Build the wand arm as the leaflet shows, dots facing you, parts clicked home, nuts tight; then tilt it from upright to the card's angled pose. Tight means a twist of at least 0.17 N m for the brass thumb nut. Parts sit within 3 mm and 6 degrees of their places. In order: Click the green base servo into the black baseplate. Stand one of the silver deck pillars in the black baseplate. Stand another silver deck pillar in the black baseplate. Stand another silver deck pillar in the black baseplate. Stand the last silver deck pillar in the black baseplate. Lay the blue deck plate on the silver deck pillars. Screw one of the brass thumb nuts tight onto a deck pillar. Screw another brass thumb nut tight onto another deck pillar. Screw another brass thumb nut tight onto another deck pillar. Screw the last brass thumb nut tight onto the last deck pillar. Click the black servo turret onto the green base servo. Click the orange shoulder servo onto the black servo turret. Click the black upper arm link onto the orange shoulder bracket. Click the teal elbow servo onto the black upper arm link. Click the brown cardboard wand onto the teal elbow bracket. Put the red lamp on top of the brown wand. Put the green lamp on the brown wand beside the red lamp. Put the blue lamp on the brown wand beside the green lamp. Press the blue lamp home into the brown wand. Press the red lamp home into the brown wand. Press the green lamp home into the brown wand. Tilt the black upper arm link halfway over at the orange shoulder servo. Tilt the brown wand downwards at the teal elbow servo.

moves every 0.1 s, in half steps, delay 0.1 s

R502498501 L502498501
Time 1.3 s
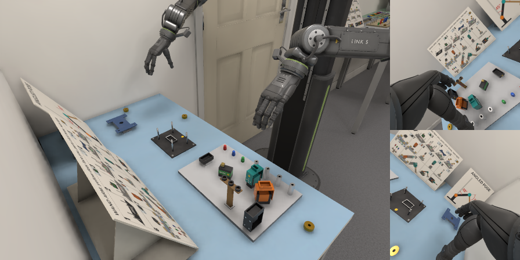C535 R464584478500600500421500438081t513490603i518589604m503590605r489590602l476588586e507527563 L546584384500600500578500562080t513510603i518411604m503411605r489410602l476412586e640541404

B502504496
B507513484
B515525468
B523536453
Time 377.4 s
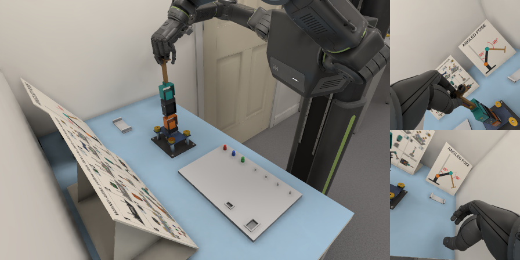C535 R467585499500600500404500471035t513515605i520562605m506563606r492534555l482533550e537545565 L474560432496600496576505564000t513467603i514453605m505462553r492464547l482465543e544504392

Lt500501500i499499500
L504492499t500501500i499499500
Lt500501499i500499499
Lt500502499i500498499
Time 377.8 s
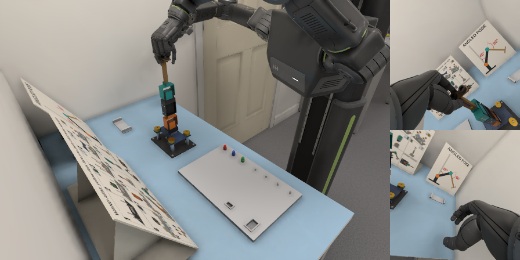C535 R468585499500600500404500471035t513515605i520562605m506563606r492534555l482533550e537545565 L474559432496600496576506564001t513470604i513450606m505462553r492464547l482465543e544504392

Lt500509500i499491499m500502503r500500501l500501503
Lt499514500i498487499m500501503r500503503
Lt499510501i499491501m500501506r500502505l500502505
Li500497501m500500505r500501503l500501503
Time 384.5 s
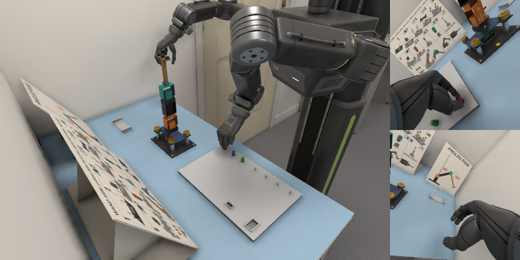C535 R467585499500600500404500471035t513515605i520562605m506563606r492534555l482533550e537545565 L522632415500600500578500563000t513471605i514453606m505464558r492466552l482467547e530533382

L502454501e515458492
L501438498500502500500m500499498r500499498l500499498e523444486
L501420498500506500500e533430480
L498402499500510500500e546416469
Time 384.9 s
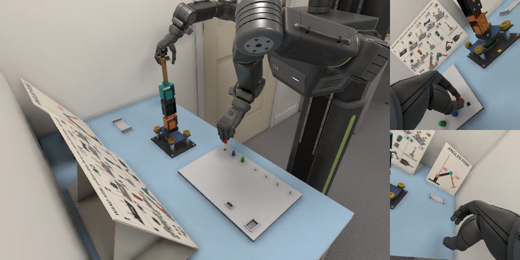C535 R468585499500600500404500471035t513515605i520562605m506563606r492534555l482533550e537545565 L522624415500600500578500562001t513472605i514454606m505463556r492466550l482466545e533527380

L496384501500514500500e561406461
L491374502500518500500e573404456
L484368504500520500500e582410452
L478366504500520500500e591408463
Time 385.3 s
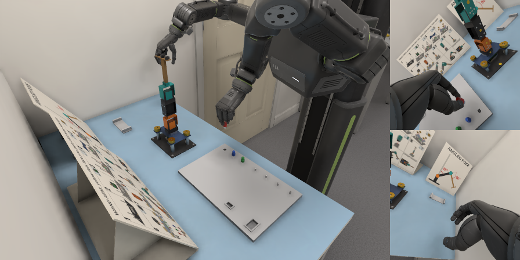C535 R468585499500600500404500471035t513515605i520562605m506563606r492534555l482533550e537545565 L521606415500600500583500556001t513472605i514454606m505463555r492466550l482466545e541513375

L473366507500520500500e594412475
L466368509500520500500e588428477
L459370511500520500500e574450473
L453374514502520501500e556470472
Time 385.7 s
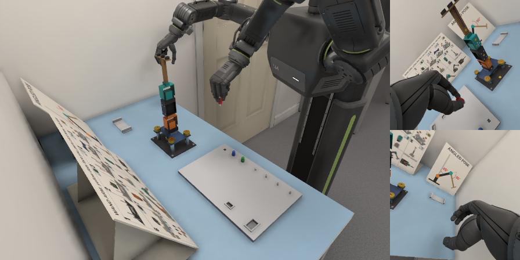C535 R468585499500600500404500471035t513515605i520562605m506563606r492534555l482533550e537545565 L516584417500600500589500546001t513472605i514454606m505463555r492466550l482466545e556498370

L444376513502520501500e539484478
L437382516502520501500t502492498i501507498r500499499e523492486
L431386516500520500500e507498496
L422392518499520502500e492502506
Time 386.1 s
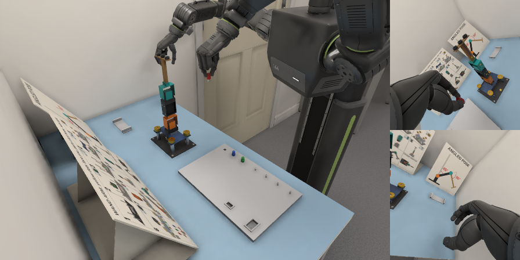C535 R468585499500600500404500471035t513515605i520562605m506563606r492534555l482533550e537545565 L506564419500600500593500536001t513471605i514454606m505463555r492465549l482466545e564494366

L415398520499520502500e479506517
L406410524499520502500e465510528
L397420525501520502500e452518538
L402444524501518502500e447522539
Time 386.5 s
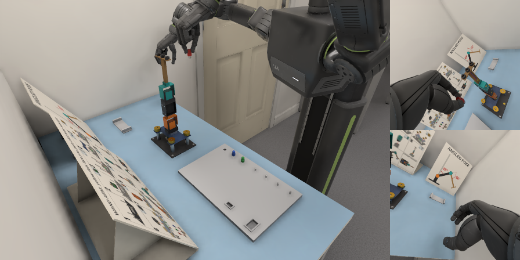C535 R468585499500600500404500471035t513515605i520562605m506563606r492534555l482533550e537545565 L492548423500600500597500525001t513471605i514453606m505463555r492465549l482466545e562495368

L415472520501516502500e451526534
L442500513499514502500
L469518506
L489524501
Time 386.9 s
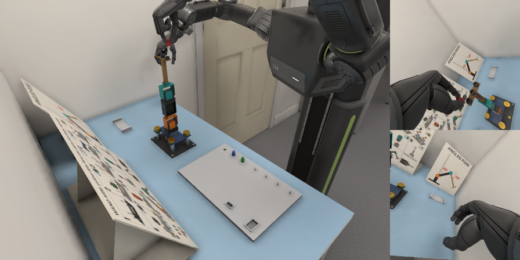C535 R467585499500600500404500471035t513515605i520562605m506563606r492534555l482533550e537545565 L478543426501600500599499516000t513471605i514453606m505463555r492465549l482466545e554498373

L498522499
L502516501501500502500
hold
hold
